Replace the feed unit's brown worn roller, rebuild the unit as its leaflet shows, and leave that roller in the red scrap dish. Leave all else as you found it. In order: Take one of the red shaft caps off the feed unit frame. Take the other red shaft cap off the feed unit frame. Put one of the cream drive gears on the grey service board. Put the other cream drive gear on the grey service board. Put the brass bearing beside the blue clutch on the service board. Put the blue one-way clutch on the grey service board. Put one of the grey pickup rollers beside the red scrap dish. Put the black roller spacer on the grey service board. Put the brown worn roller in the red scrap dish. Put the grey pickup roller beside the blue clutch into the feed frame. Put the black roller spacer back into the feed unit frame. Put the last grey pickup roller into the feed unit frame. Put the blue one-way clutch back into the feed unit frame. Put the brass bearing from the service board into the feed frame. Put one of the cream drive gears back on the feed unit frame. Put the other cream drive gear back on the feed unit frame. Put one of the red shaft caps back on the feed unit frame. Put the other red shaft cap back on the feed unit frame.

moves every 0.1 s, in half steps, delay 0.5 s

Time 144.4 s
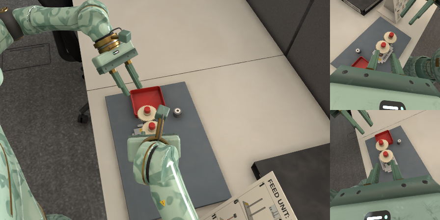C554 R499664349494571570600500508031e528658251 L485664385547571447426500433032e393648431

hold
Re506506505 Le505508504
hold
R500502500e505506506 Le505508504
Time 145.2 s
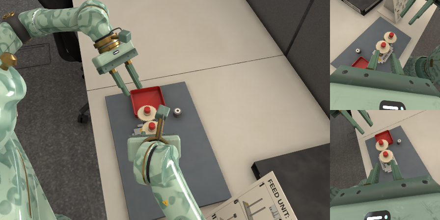C554 R499664349494571570600500508031e532661255 L485664385547571447426500433032e395653434

hold
R499508518 L513508488
R497518540 L526516475
R499528556 L540526467501498502500
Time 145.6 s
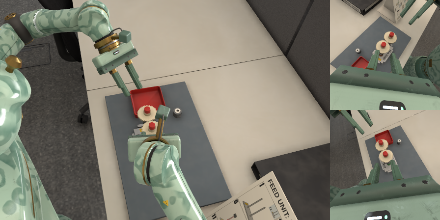C554 R499664349494571570600500508031e532662255 L485664385547571447426500433032e396653434

R499534561 L542530463
R499532548 L533530468
R497528530502502499500 L519526478
R498516514 L507514490
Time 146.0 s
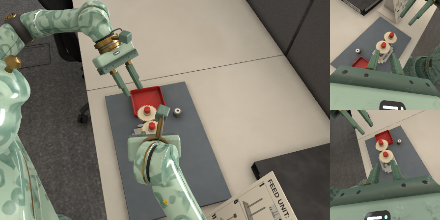C554 R499666352494571570600500508031e532663259 L487666383547571447425500433032e399654433

hold
R499498498500500500500 L499500498
R499498498500500500469 L499500498500500500468
hold
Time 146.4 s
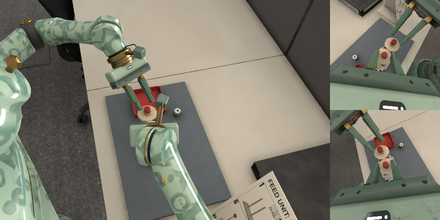C554 R499673363494571570600500508031e530666267 L495672377547571448426499433032e407657431

hold
hold
hold
hold
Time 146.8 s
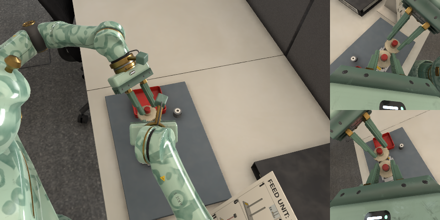C554 R499674364495571570600500508031e530667267 L496674376547571448426500433027e407658431

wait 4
L497492500
L497486500
R500494500 L497484500
R500488500
R499486498 L500496500
hold
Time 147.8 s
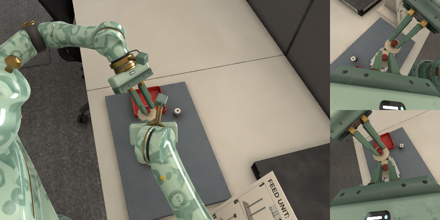C554 R499674364494571570600500508017e530667267 L496673376547571448426499433017e407658431

hold
L499500498
hold
hold
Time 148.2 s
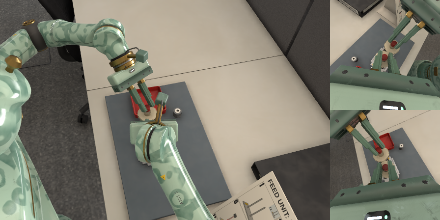C554 R499672364495571571600500508017e530666267 L496671376547571448426500433017e408657431

hold
R497498500
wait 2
R499486498 L499488498
R500476497 L496478501
R510470493 L488478511
R523474488 L479486526
R548490477 L463504550
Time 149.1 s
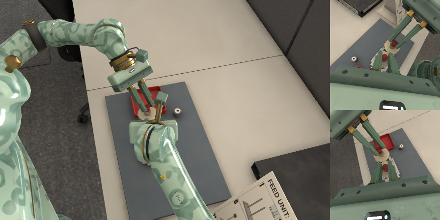C554 R499672364495571571600500508017e530666268 L496671376547571448426499433017e408657431

R566506471 L449522569
R567530469 L441532577
R557552472 L439536579
R538572481 L441544577
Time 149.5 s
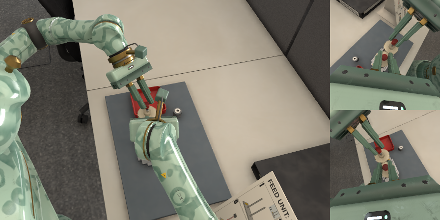C554 R500667363494571571600500508017e532662267 L494668378547571448426500433017e405655432

R520582490 L444556572
R509588496 L451570565
R502588499 L458580554
R499590498 L469590541
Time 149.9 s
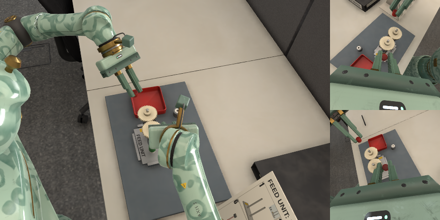C554 R514671357494571571600500508017e531666254 L483673393547571448426500433017e387656434

R500584500 L478594527
R500572500 L488588514
R499556498 L495572506
R499536498 L498546501
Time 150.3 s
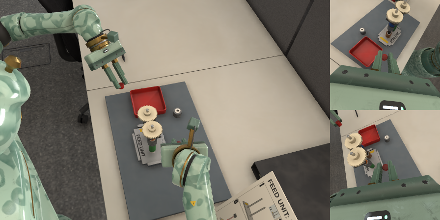C554 R518689355494571570600500508017e526675248 L471686407547571447426499433017e373657432

R499520498500500500514 L497524500502498499514
R499508498
hold
R500500500
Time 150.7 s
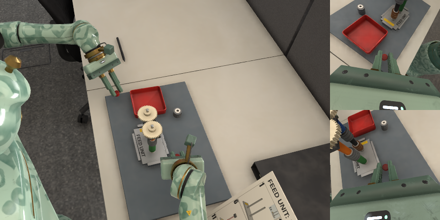C554 R518707355494571570600500508017e522683245 L467705413547571447426499433017e371662431

hold
hold
hold
R499486498 L500482500
